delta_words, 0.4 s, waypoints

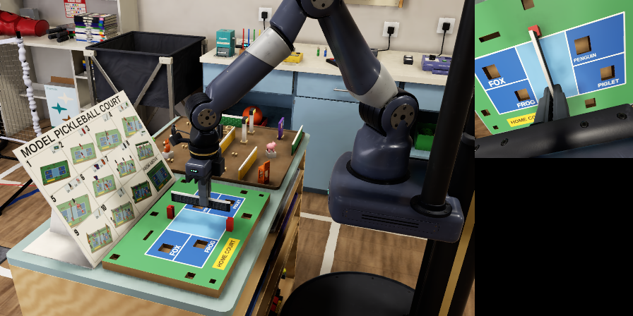R -70 564 911, 0 100 0, 31 0 95, 3. Base. Camera 656, 1 44 90, 100 -1 0

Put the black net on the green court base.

R left 1 down 7 near 5 tipaway 0 close 3 B500500500
